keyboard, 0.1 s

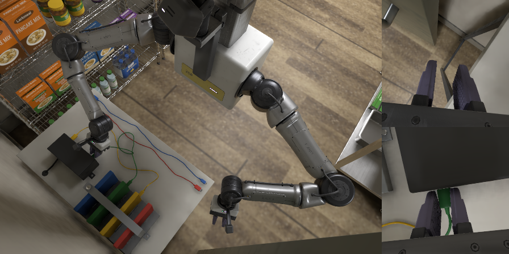R -346 1205 417, -28 89 -36, -79 0 62, 17. L 185 1080 115, -12 87 -48, -97 0 24, 26. Base. Camera 1267, 6 91 42, 100 -7 0

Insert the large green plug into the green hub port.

R> d2 w2 z13
